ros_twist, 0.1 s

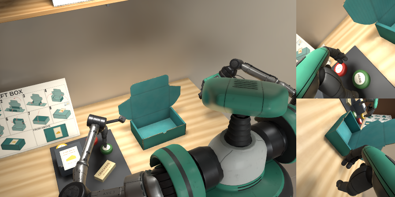R 530 -275 1004, 34 0 -94, 0 100 0, 36, tips 15 21 125, 23 72 125, 6 73 125, -10 40 66, -22 39 60. L 547 277 961, 2 0 -100, -98 21 -2, 79, tips 15 0 124, 24 -93 126, 6 -94 125, -10 -40 66, -21 -39 60. Base. Camera -410 470 1912, 72 -32 -61, -43 -90 -4

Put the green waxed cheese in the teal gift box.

right_twist: {linear: {x: 0.000, y: 0.000, z: 0.000}, angular: {x: 0.00, y: 0.00, z: 0.00}}
right_gripper: {position: 0.037}
right_thumb: {thumb_x: 0.000, thumb_y: 0.000, thumb_z: 0.000}
right_index: {index_x: 0.000, index_y: 0.000, index_z: 0.000}
right_middle: {middle_x: 0.000, middle_y: 0.000, middle_z: 0.000}
right_ring: {ring_x: 0.000, ring_y: 0.000, ring_z: 0.000}
right_little: {little_x: 0.000, little_y: 0.000, little_z: 0.000}
left_twist: {linear: {x: 0.004, y: -0.006, z: -0.076}, angular: {x: 0.00, y: 0.00, z: 0.00}}
left_gripper: {position: 0.079}
left_thumb: {thumb_x: 0.000, thumb_y: 0.000, thumb_z: 0.000}
left_index: {index_x: 0.000, index_y: 0.000, index_z: 0.000}
left_middle: {middle_x: 0.000, middle_y: 0.000, middle_z: 0.000}
left_ring: {ring_x: 0.000, ring_y: 0.000, ring_z: 0.000}
left_little: {little_x: 0.000, little_y: 0.000, little_z: 0.000}
cmd_vel: {linear: {x: 0.000, y: 0.000}, angular: {z: 0.00}}
